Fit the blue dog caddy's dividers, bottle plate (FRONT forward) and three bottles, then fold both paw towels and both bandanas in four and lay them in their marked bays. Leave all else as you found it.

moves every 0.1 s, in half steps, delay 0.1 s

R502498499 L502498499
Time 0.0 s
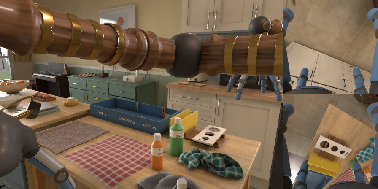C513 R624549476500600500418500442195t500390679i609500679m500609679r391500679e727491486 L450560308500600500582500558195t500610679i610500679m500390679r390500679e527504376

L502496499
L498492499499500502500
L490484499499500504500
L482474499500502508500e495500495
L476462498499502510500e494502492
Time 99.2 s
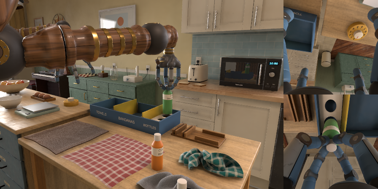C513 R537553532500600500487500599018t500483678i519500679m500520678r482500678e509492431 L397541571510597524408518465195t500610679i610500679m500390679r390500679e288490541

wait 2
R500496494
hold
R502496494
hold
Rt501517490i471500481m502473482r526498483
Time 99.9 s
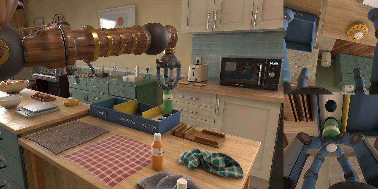C513 R537553532500600500487500599018t500483678i519500679m500520678r482500678e509492431 L397541571510597524408518465195t500610679i610500679m500390679r390500679e288490541

hold
R497498495
R498500493
R498504493
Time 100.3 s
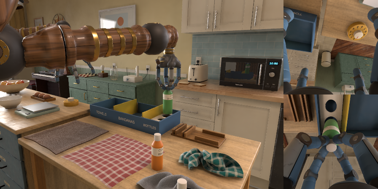C513 R537553532500600500487501599017t500483678i519500678m500520678r482500678e509492431 L397541571510597524408518465195t500610679i610500679m500390679r390500679e288490541

R500510494
R500514494
R500514494
R499512496
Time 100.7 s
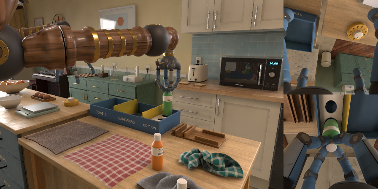C513 R537556531500600500487500599017t500483678i519500678m500520678r482500678e510494430 L397541571510597524408518465195t500610679i610500679m500390679r390500679e288490541

R499510496
R499506496
R499502496
hold
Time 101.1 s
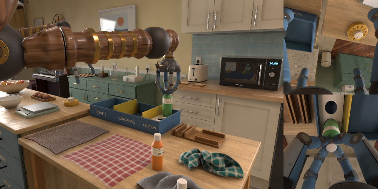C513 R537559531500600500487501599017t500483678i519500678m500520678r482500678e510495430 L397541571510597524408518465195t500610679i610500679m500390679r390500679e288490541

Rt501518490i470500481m502473483r525499484
Rt501518490
Rt501518490
Rt501518490
R499498496t501518490
R499502496t501518489
R499508496t501518489
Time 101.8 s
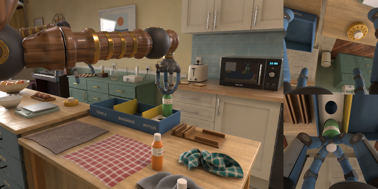C513 R537559531500600500487501599017t500483678i519500679m500520678r482500678e510495430 L397541571510597524408518465195t500610679i610500679m500390679r390500679e288490541

R499510496t501518489
R501514496t501518489r525498484
R501518496t501518489e491506510
R499518498t501518489
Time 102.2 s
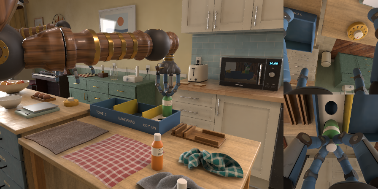C513 R537563531500600499487501599017t500483678i519500679m500520678r482500678e510497430 L397541571510597524408518465195t500610679i610500679m500390679r390500679e288490541

R499516496t501518489i470500480
R499514496t501518489
R501512496t501518489
R499508498t501518489
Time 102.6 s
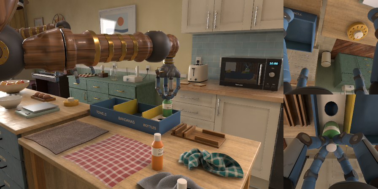C513 R537567531500600499487501599017t500483678i519500678m500520678r482500678e510499430 L397541571510597524408518465195t500610679i610500679m500390679r390500679e288490541

R499504496t501518489
Rt502518489
Rt502518489
Rt502518489
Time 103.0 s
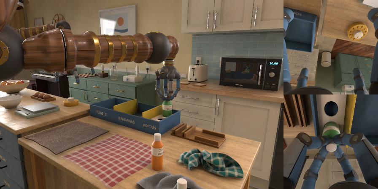C513 R537568531500600500487500599017t500483678i519500678m500520678r482500678e510499430 L397541570510597524408518465195t500610679i610500679m500390679r390500679e288490541

Rt502518489
R499500496t501514492i477500486m502479488r519499489
Rt500505498i492500496m501493497r507500497
Rt500499500i501500500m500501500r499500500
Rt500499500i501500500m500501500r499500500
Rt500498499i501500499m500501499r498500499
Rt500498499i502500499m500502499r498500499
Rt500493500i505500500m500505500r494500500
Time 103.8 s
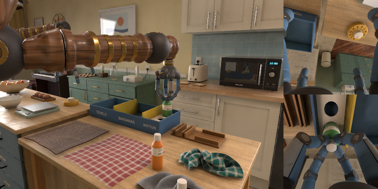C513 R537568531500600500487500599022t500481679i522500679m500522678r480500678e510499430 L397541571510597524408518465195t500610679i610500679m500390679r390500679e288490541

Rt500489500i510500500m500512500r489500500
Rt500491501i508500501m500513501r491500501
Rm500511501
Rm500501501
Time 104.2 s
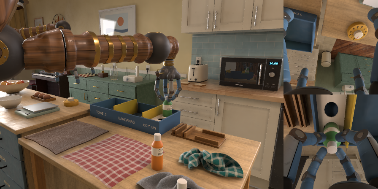C513 R537568531500600500487500599044t500470679i530500679m500534678r471500678e510499430 L397541570510597524408518465195t500610679i610500679m500390679r390500679e288490541

Rm500496500
Rm500495500
hold
hold
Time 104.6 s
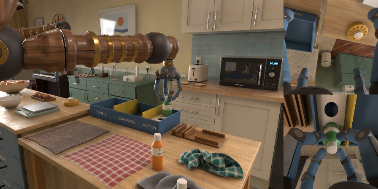C513 R537568531500600500487500599043t500469679i531500679m500532679r470500679e510499430 L397541571510597524408518465195t500610679i610500679m500390679r390500679e288490541

R499492498
R499484498
R499472496
R500462494
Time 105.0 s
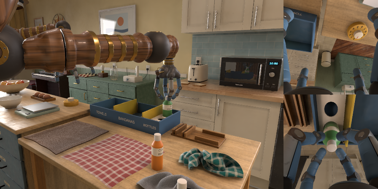C513 R537566532500600500487501599042t500469679i531500679m500531679r470500679e510499430 L397541571510597524408518465195t500610679i610500679m500390679r390500679e288490541

R498452491
R496452484
R492464459e523484469
R487480430e544490435
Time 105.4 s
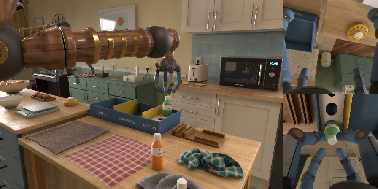C513 R535556528501600500487500599042t500469679i531500679m500531679r470500679e513493425 L397541571510597524408518465195t500610679i610500679m500390679r390500679e288490541

R486492412e551500416
R485500409e545506415
R482502411e538508419
R482502412e532508426
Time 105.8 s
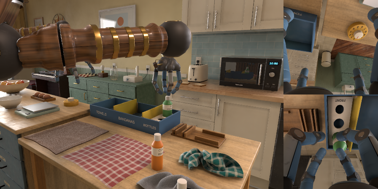C513 R532555509501600501487500599042t500469679i531500679m500531679r470500679e525493404 L398541570510597524408518465195t500610679i610500679m500390679r390500679e288490541

R482504411e529510423
R482502411e525510422
R482504411e520508423
R482502411
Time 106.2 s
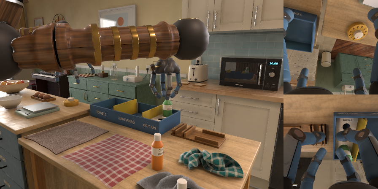C513 R528556490501600501487500599042t500469679i531500679m500531679r470500679e531494385 L397541570510597524408518465195t500610679i610500679m500390679r390500679e288490541

R482502411
R482504411
R482504411e507504425
R482502412
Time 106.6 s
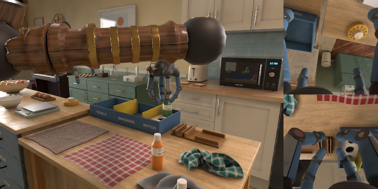C513 R524557471501600500487500599042t500469679i531500679m500531679r470500679e533495367 L398541570510597524408518465195t500610679i610500679m500390679r390500679e288490541

R482502412
R482502412
R482502411e495508424
R482504411e491500423
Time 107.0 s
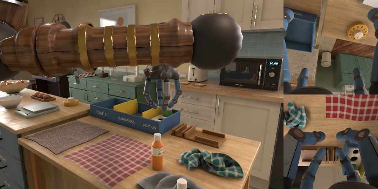C513 R521557455501600500487500599042t500469679i531500679m500531679r470500679e533496354 L398541570510597524408518465195t500610679i610500679m500390679r390500679e288490541

R482504412
R482502412
R482502412
R483504417e479504424
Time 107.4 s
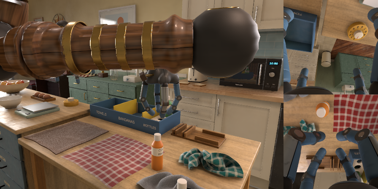C513 R517558433501600500487500599042t500469679i531500679m500531679r470500679e529498330 L398541570510597524408518465195t500610679i610500679m500390679r390500679e288490541

R485512430
R487524447
R493530471
R499530489
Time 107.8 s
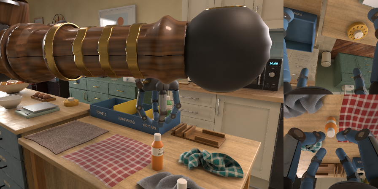C513 R515563422500600500487500599042t500469679i531500679m500531679r470500679e525501318 L398541570510597524408518465195t500610679i610500679m500390679r390500679e288490541

R498522499
R498512499
R496504499
hold
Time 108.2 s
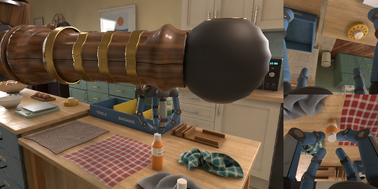C513 R515566422500600500487500599042t500469679i531500679m500531679r470500679e525503318 L398541570510597524408518465195t500610679i610500679m500390679r390500679e288490541

hold
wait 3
R498500499
R498500501
hold
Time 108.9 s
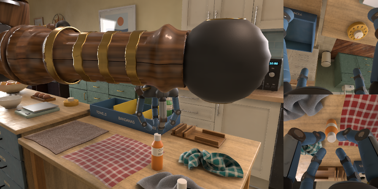C513 R514567422500600500487500599042t500469679i531500679m500531679r470500679e525503319 L398541570510597524408518465195t500610679i610500679m500390679r390500679e288490541

hold
hold
R499502498t500501500i498500500m500499500r501500500
R499508498t500505498i493500497m500494498r506500498
R499518498t500502500i498500500m500498500r502500500
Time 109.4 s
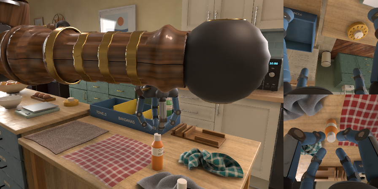C513 R514567422500600500487500599041t500470679i530500679m500531679r470500679e525504319 L398541570510597524408518465195t500610679i610500679m500390679r390500679e288490541

R498528499t500503499i496500499m500496499r504500499
R498532499t500506497i491500496m500492496r508500496
R499530498t500499501i501500501m500500501r499500501e500512500
R499522498
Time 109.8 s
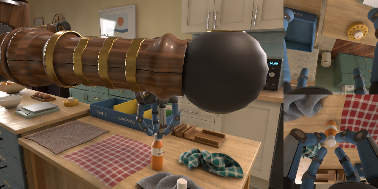C513 R514573422500600500487500599029t500476677i523500676m500524676r477500676e525508318 L398541570510597524408518465195t500610679i610500679m500390679r390500679e288490541

R497512497t500496502m500505503
R498504499i503500501
R498500499
hold
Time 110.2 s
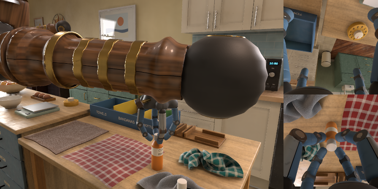C513 R514576422500600500487500599037t500472679i528500679m500528679r472500679e525508318 L398541570510597524408518465195t500610679i610500679m500390679r390500679e288490541

hold
Rt500503500i497500500m500497500r503500500
Rt500505500i494500500m500495500r505500500
Rm500495500r505500500
Rt500505500i494500500m500494500r506500500
Rt500505500i494500500m500494500r506500500
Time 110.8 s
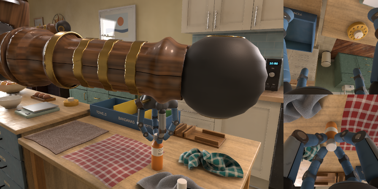C513 R514576422500600500487500599028t500476679i523500679m500524679r476500679e525508318 L398541570510597524408518465195t500610679i610500679m500390679r390500679e288490541

Rt500505500i494500500m500494500r506500500
Rt500505500i496500499m500494499r506500499
Rt500504498i493500496m500493496r507500496
Rt500511493i482500489m500483489r517500489
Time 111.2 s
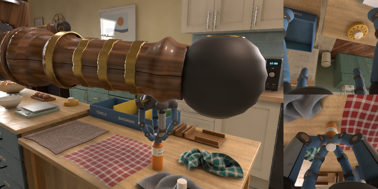C513 R514576422500600500487500599021t500480680i521500680m500520680r480500680e525508318 L398541570510597524408518465195t500610679i610500679m500390679r390500679e288490541

Rt500517488i472500482m500473482r527500482
Rt500514491i477500486m500479487r521500487
Rt500513493i479500488m500480489r520500489
hold
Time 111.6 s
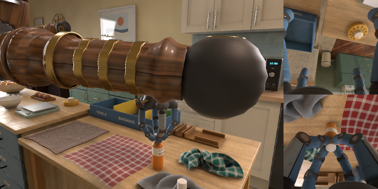C513 R514576422500600500487500599018t500481678i519500679m500519678r482500678e525508318 L398541570510597524408518465195t500610679i610500679m500390679r390500679e288490541

hold
R499494498
R499488498
R498480499
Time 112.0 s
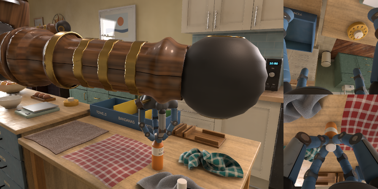C513 R514576422500600500487500599018t500481678i519500679m500519679r482500679e525508318 L398541570510597524408518465195t500610679i610500679m500390679r390500679e288490541

R498472499
R498460499
R499452498t500515491i476501485m499477486r523499486
R498446499t500517490i473501483m499475484r525499484
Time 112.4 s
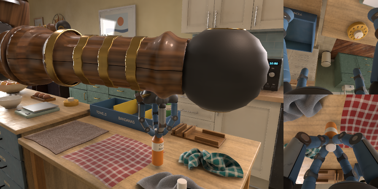C513 R514569422500600500487500599018t500481678i519500679m500519679r482500679e525504319 L398541570510597524408518465195t500610679i610500679m500390679r390500679e288490541

R498444499t500518489i471501481m500472482r528499482e504466509 Le506500502
R499442502e505466514
R499442510e506466518 Le505506503
R502450525t500518489e512468534
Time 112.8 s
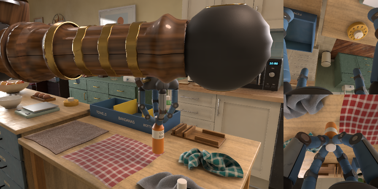C513 R514557423500600500487500599017t500482678i519500679m500519678r482500678e526496320 L398541570510597524408518465195t500610679i610500679m500390679r390500679e288490541

R504460540e516474548
R504474555e520484565
R506490562e519490567
R507496566
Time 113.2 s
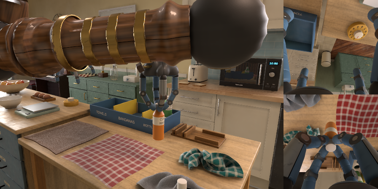C513 R516550433500600499487501599017t500482678i519500679m500519678r482500678e529492332 L398541570510597524408518465195t500610679i610500679m500390679r390500679e288490541

R507496566
R506496564
R506498564
R507498566e509498569
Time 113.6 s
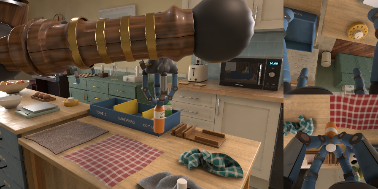C513 R518550447500600499487501599017t500482678i519500679m500519678r482500678e532492347 L398541570510597524408518465195t500610679i610500679m500390679r390500679e288490541

R507498566e506496570
R505498566e504494565
R506498564
R508496564
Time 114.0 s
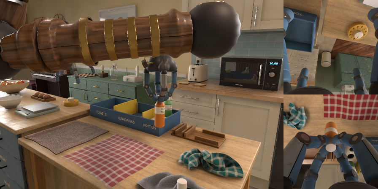C513 R520550463500600499487501599017t500482678i519500679m500519678r482500678e533491362 L398541570510597524408518465195t500610679i610500679m500390679r390500679e288490541

R507496566
R505498566
R506498564e493498566
R508498564e490498568
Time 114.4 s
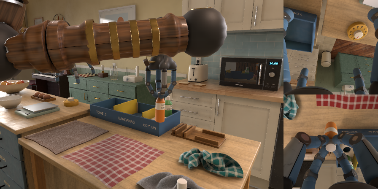C513 R521550477500600499487501599017t500482678i519500679m500519678r482500678e532491376 L398541570510597524408518465195t500610679i610500679m500390679r390500679e288490541

R508496564e488500569
R506498564e485502571
R506498564e484500570
R506498564e481496565
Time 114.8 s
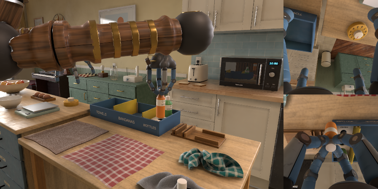C513 R523550490500600499487501599017t500482678i519500679m500519678r482500678e530490387 L398541570510597524408518465195t500610679i610500679m500390679r390500679e288490541

R508498564
R508496564
R508496564
R508500564
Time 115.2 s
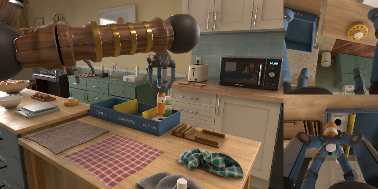C513 R525550507500600499487501599017t500482678i519500679m500519678r482500678e524490405 L398541570510597524408518465195t500610679i610500679m500390679r390500679e288490541

R507506560
R504516540e477510550
R502524517e488508522
R501526502
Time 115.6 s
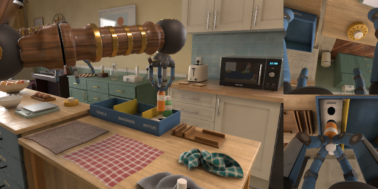C513 R527553519500600499487501599017t500482678i519500679m500519678r482500678e519491415 L397541571510597524408518465195t500610679i610500679m500390679r390500679e288490541

R501526496
R501522496
R501516496
R499510498
